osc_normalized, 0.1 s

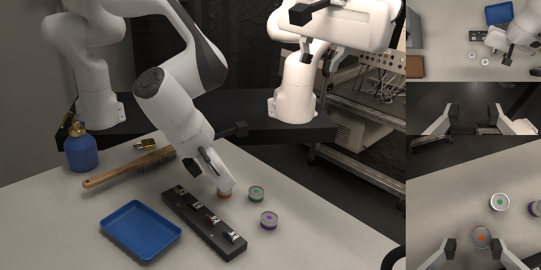R 583 23 59, -14 51 -85, 96 26 0, 47. L 637 183 336, 15 -21 -97, -82 -57 0, 39. Camera 1228 -63 542, -86 6 -51, 7 100 0

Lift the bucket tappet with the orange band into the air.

[0.033, -0.027, 0.001, 0.000, 0.000, 0.000, -0.17, 0.000, 0.000, 0.000, 0.000, 0.000, 0.000, 0.03]
